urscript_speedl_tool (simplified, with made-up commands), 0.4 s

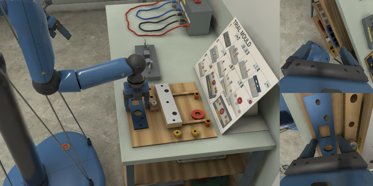R -14 946 904, 0 100 0, 99 0 16, 72. L -378 844 1274, 42 87 26, 83 -24 -51, 94. Base. Camera 968, 0 69 72, 100 0 0

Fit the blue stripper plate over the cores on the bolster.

right: speedl(in_tool([0.000, 0.000, 0.002, 0.00, 0.00, 0.00]), a=5)
right: rq_move(169)
left: speedl(in_tool([0.000, 0.000, 0.000, 0.00, 0.00, 0.00]), a=5)
left: rq_move(0)
set_base([0.000, 0.000, 0.000])
